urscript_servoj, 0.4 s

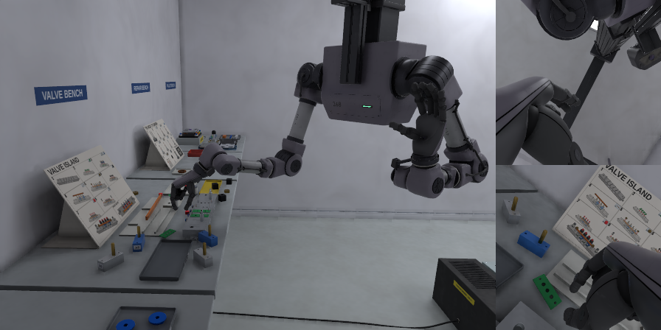R joints 10 6 93 -15 -64 35, 552 -357 93, 12 0 -99, 85 -52 10, 10, tips 15 29 124, 22 64 126, 5 43 74, -11 40 66, -27 37 59. L joints -40 11 137 7 69 5, 244 277 483, 76 -17 62, 61 -13 -78, 96, tips 15 12 123, 26 -105 124, 5 -106 125, -16 -106 122, -40 -102 103. Torso joints 578. Base. Camera 1084 740 545, -59 -77 -24, -80 60 1
servoj([0.1692, 0.0962, 1.6146, -0.2573, -1.1149, 0.6134]) # right
rq_move(229) # right
set_thumb([0.015, 0.029, 0.124]) # right
set_index([0.022, 0.064, 0.126]) # right
set_middle([0.005, 0.043, 0.074]) # right
set_ring([-0.011, 0.040, 0.066]) # right
set_little([-0.027, 0.037, 0.059]) # right
servoj([-0.6989, 0.1969, 2.3983, 0.1278, 1.2008, 0.0804]) # left
rq_move(0) # left
set_thumb([0.015, 0.012, 0.123]) # left
set_index([0.026, -0.105, 0.124]) # left
set_middle([0.005, -0.106, 0.125]) # left
set_ring([-0.016, -0.106, 0.122]) # left
set_little([-0.040, -0.102, 0.103]) # left
set_torso([0.578])
set_base([0.000, 0.000, 0.0000])

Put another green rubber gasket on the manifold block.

servoj([0.2705, -0.0027, 1.4514, -0.5609, -1.1756, 0.9306]) # right
set_index([0.022, 0.064, 0.125]) # right
set_middle([0.005, 0.044, 0.074]) # right
set_ring([-0.012, 0.040, 0.065]) # right
servoj([-0.6990, 0.1967, 2.3983, 0.1274, 1.2007, 0.0813]) # left
